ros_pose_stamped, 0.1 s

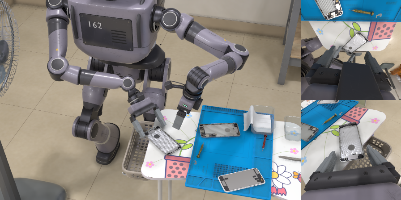R 361 253 18, 47 63 -62, 80 -61 -1, 94. L 385 375 135, -3 -26 -97, 99 -12 0, 94. Camera 1627 639 1293, -73 -23 -65, -28 96 -2
right_pose: {position: {x: 0.3605, y: 0.2528, z: 0.0180}, orientation: {x: -0.808, y: -0.398, z: -0.388, w: 0.196}}
right_gripper: {position: 0.0938}
left_pose: {position: {x: 0.3855, y: 0.3750, z: 0.1349}, orientation: {x: 0.743, y: 0.656, z: -0.098, w: 0.087}}
left_gripper: {position: 0.0937}

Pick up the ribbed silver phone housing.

right_pose: {position: {x: 0.3605, y: 0.2527, z: 0.0152}, orientation: {x: -0.808, y: -0.399, z: -0.388, w: 0.196}}
right_gripper: {position: 0.0677}
left_pose: {position: {x: 0.3855, y: 0.3753, z: 0.1347}, orientation: {x: 0.743, y: 0.656, z: -0.098, w: 0.087}}
left_gripper: {position: 0.0940}
